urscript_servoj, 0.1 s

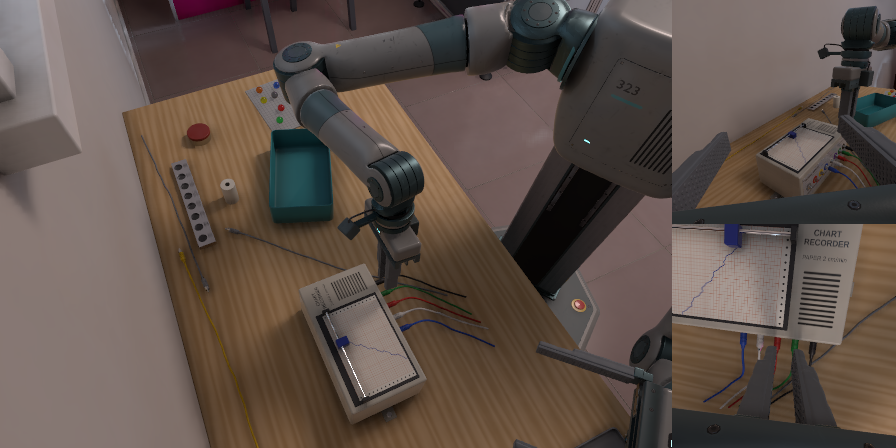R joints 70 57 -70 127 -100 91 102, 504 -257 136, 10 11 -99, -55 -82 -15, 19. L joints 34 1 6 108 79 -97 144, 616 32 287, 17 -97 -16, -98 -18 6, 128. Torso joints 693. Base. Camera 892 -102 948, -44 -32 -84, -57 82 -1
servoj([1.2167, 0.9897, -1.2277, 2.2140, -1.7514, 1.5799, 1.7719]) # right
rq_move(218) # right
servoj([0.5876, 0.0132, 0.1072, 1.8809, 1.3782, -1.6862, 2.5159]) # left
rq_move(0) # left
set_torso([0.693])
set_base([0.000, 0.000, 0.0000])

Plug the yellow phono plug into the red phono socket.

servoj([1.2289, 1.0696, -1.1908, 2.1869, -1.7599, 1.5826, 1.8485]) # right
set_base([0.000, 0.000, 0.0002])
